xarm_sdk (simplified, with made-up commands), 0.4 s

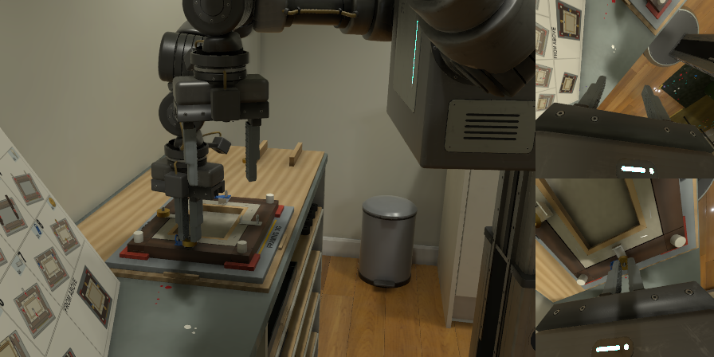R 477 62 68, 0 0 -100, -94 34 0, 12. L 396 250 236, 0 0 -100, -96 -28 0, 64. Base. Camera 301 968 472, 5 -95 -32, -100 -5 1
right.set_servo_cartesian([476.8, 62.0, 67.9, 180.0, -0.1, -110.2])
right.set_gripper_position(94)
left.set_servo_cartesian([395.7, 250.0, 236.0, 179.8, -0.2, -73.5])
left.set_gripper_position(493)
base.move(0.0, 0.0, 0.0)

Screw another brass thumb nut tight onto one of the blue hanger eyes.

right.set_servo_cartesian([477.6, 62.2, 74.6, 180.0, -0.2, -94.4])
right.set_gripper_position(218)
left.set_servo_cartesian([396.5, 249.9, 235.8, 179.8, -0.1, -73.5])
base.move(0.0, -0.1, 0.0)
